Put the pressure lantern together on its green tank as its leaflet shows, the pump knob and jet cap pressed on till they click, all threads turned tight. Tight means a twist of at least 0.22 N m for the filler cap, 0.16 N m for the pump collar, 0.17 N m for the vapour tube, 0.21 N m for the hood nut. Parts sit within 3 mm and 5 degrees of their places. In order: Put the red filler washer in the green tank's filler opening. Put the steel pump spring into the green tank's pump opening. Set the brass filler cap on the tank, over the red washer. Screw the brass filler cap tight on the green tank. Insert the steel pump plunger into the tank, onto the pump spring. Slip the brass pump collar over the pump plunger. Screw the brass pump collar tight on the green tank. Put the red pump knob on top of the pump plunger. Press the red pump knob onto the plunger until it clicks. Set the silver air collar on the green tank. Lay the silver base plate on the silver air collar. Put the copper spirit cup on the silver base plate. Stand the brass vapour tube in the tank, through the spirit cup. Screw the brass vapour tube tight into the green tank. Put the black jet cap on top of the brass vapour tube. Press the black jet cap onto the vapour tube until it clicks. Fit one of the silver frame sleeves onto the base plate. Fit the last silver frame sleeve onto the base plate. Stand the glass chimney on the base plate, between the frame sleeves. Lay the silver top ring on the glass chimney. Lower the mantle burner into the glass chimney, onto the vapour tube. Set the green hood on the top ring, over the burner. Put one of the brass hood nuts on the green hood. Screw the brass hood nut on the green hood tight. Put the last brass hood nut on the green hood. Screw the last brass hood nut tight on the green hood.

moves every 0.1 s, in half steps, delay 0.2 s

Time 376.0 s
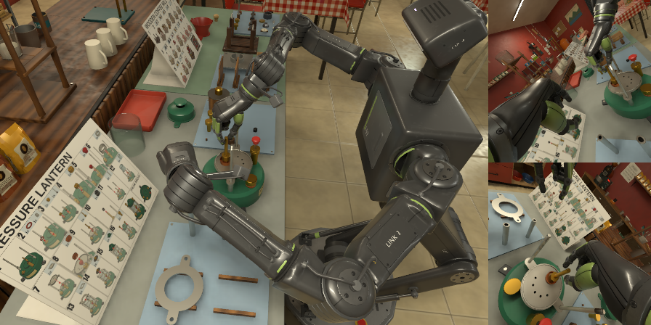C545 R492653428495600498406495466002t506535624i525558626m506545570r490542562l478541556e542608511 L471639381488592537529539413024t515480624i515426625m507456574r490460566l478461560e543628308

Rt509510498i495490497
Rt509506499i497494498
Ri497494498
Rt509506498i497494497
Rt510507498i497493497
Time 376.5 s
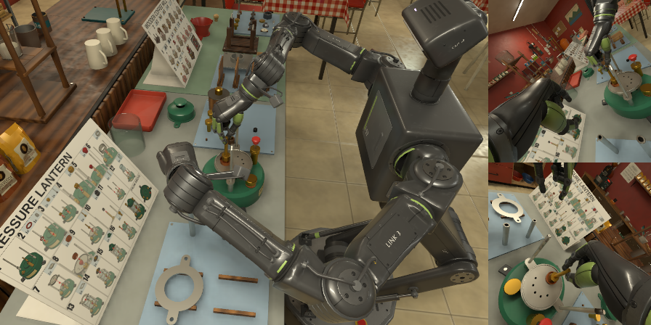C545 R492653428495600498406495465000t508540624i523553625m506545570r490542562l478541556e542608511 L471640381488592537529539413024t515480624i515426625m507456574r490460566l479461560e544628308

Rt510508497i497492496
Rt510509497
Rt511510496i498491496
hold
hold
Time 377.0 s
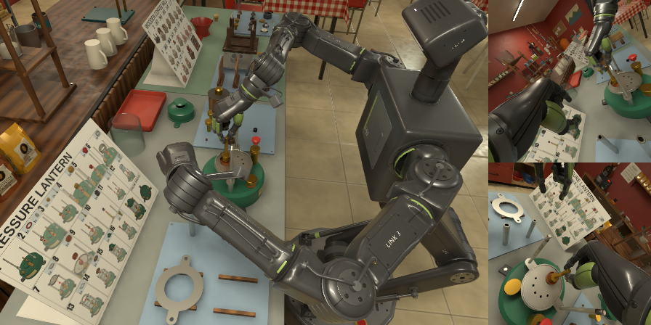C545 R492653427495600498406495465000t509538624i519555625m506545570r490542562l478541556e542608511 L471640381488592537529539413024t515480624i515426625m507456574r490460566l478461560e544628308

Rt506497500i499502500
Rt505494500i499505500
Rt503495500
Rt496497500i503502500
Rt491501500i508499500
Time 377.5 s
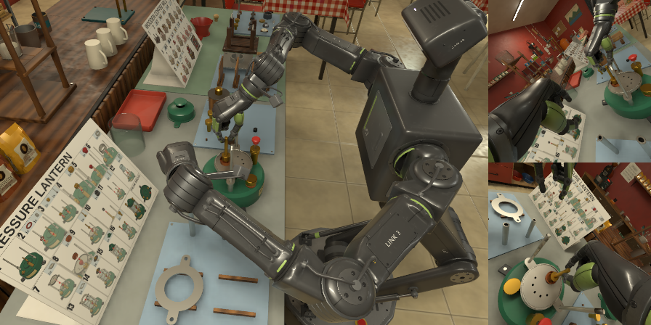C545 R492653428495600498406495466003t517534624i516559625m506545570r490542562l478541556e542608511 L471639381488592537529539413024t515480624i515426625m507456574r490460566l478461560e543628308

Rt489505500i510496500
Rt492507500i507494500
Rt499508500i501493499
Rt506509499i496491498
Rt510510499i495490497
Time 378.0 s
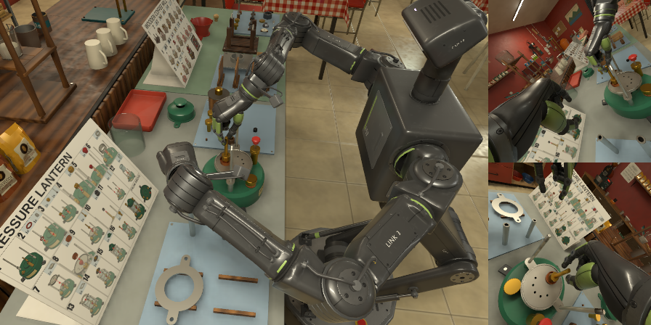C545 R492653428495600498406495466000t505538624i527556626m506545570r490542562l478541556e542608511 L471640381488592537529539413024t515480624i515426625m507456574r490460566l478461560e543628308

Rt510505499i497494498
Rt509505499i497494498
Rt509506498i497494497
Rt510507498i497493497
Rt510507497i497492496
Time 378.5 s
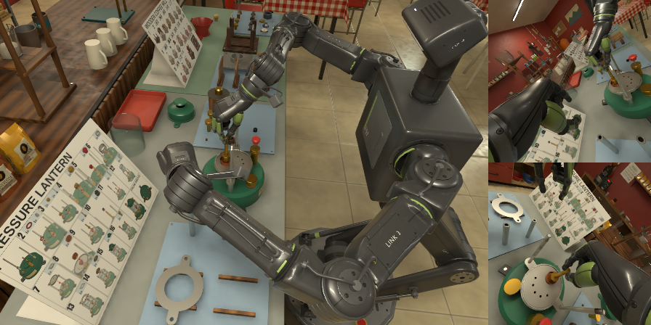C545 R492653428495600498406495465000t508540624i523553626m506545570r490542562l478541556e542608511 L471640381488592537529539413024t515480624i515426625m507456574r490460566l479461560e544628308

Rt510508497i497492496
Ri497491496
Rt510510496
hold
Rt506499500i499501500
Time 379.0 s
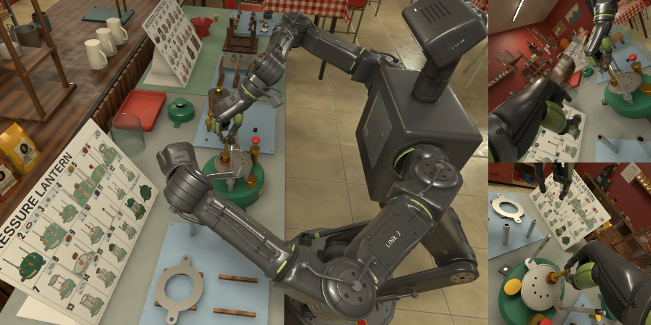C545 R492653427495600498406495465000t510538624i517556625m506545570r490542562l478541556e542608511 L471640381488592537529539413024t515480624i515426625m507456574r490460566l479461560e544628308

Rt505496500i499504500
Rt504495500i499505500
Rt499497500i502503500
Rt493500500i507501500
Rt489504500i510497500
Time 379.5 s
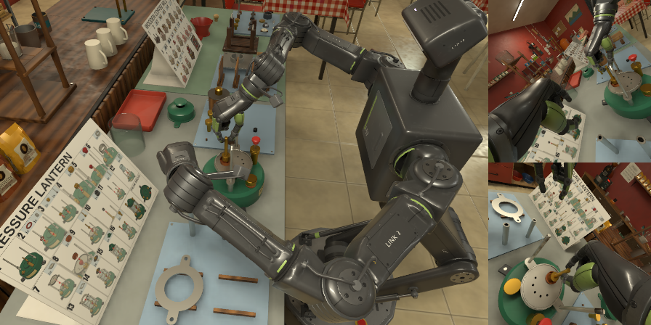C545 R492653428495600498406495466005t517533624i516560625m506545570r490542562l478541556e542608511 L471639381488592537529539413024t515480624i515426625m507456574r490460566l479461560e543628308

Rt490506500i509495500
Rt496506500i504494500
Rt503508499i498491498
Rt508510499i494489497
Rt510506499
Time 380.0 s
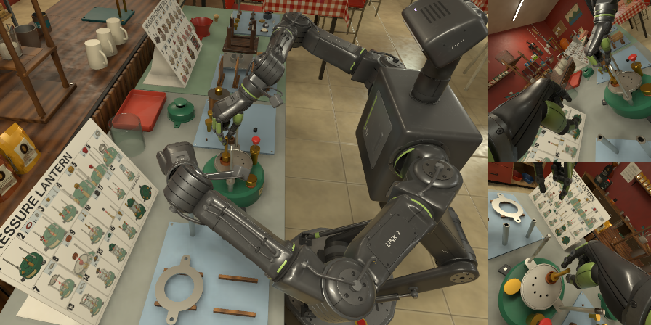C545 R492653428495600498406495466000t505539624i527555626m506545570r490542562l478541556e542608511 L471640381488592537529539413024t515480624i515426625m507456574r490460566l479461560e543628308

Ri497494498
Rt509506499
Rt509507498i497494497
Rt509508497
Rt510508496i497493496
Rt510509496i497492496
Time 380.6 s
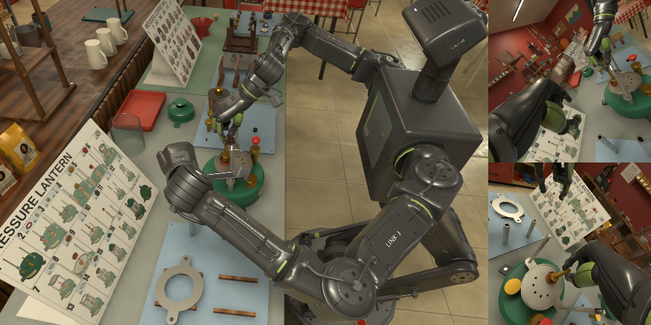C545 R492653428495600498406495465000t509539624i523553625m506545570r490542562l478541556e542608511 L471639381488592537529539413024t515480624i515426625m507456574r490460566l479461560e543628308

hold
Rt508511497i498490497
Rt504511497i500490497
Rt502506498i500494498
Rt502499499i500502499
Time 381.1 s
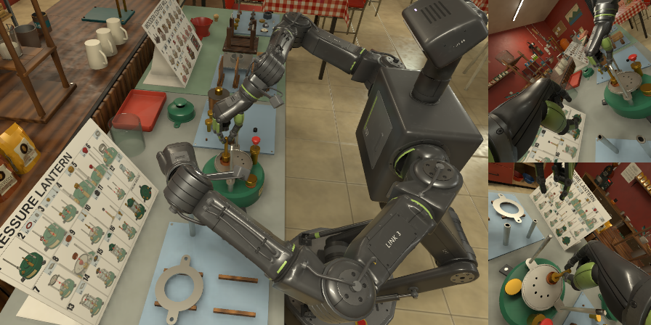C545 R492653427495600498406495465000t515537624i517556625m506545570r490542562l478541556e542608511 L471640381488592537529539413024t515480624i515426625m507456574r490460566l479461560e543628308

Rt502495500i499505500
hold
Rt499497500
Ri500501500
Rt498499500i501501500
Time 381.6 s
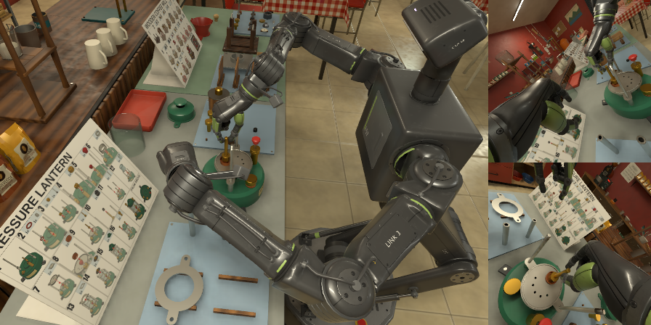C545 R492653428495600498406495466004t517533624i516560626m506545570r490542562l478541556e542608511 L471639381488592537529539413024t515480624i515426625m507456574r490460566l479461560e543628309

Rt501500500i500501500
Rt499500501m500499503r500499501l500499501
Rm500499504r500500502l500500502
Ri500499500m500499504r500498504l501498503
Rt499506500i500495500
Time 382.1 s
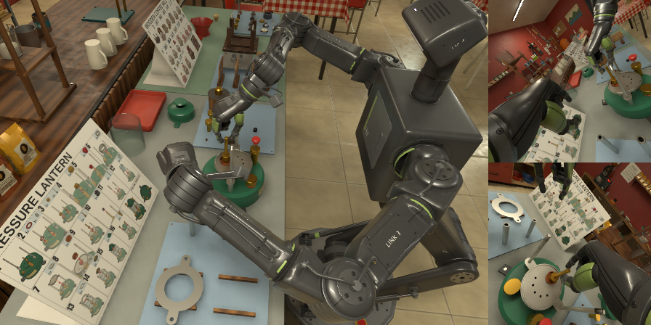C545 R492653428495600498406495466006t516532624i516561626m506544571r490542562l478540557e542608511 L471640381488592537529539413024t515480624i515426625m507456574r490460566l478461560e543628308

hold
Rt500506500i500494500
Rt500502499i500497499
Rt501506497i501493497m500500499r500500499l500500499
Rt501511496i502489496m500500497r500500497l501500497
